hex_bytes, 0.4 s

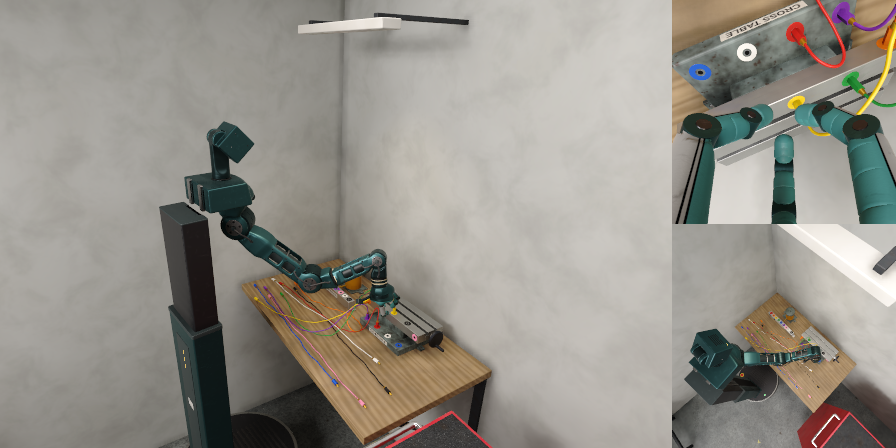R 219 926 1428, 29 86 43, 19 -49 85, 24, tips 0 -20 153, 17 10 153, -18 10 153. Base. Camera 1940, 1 37 93, 100 -2 0

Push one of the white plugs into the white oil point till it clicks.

8F76FC891B837D7508D6E800800800800800800800800800800800800
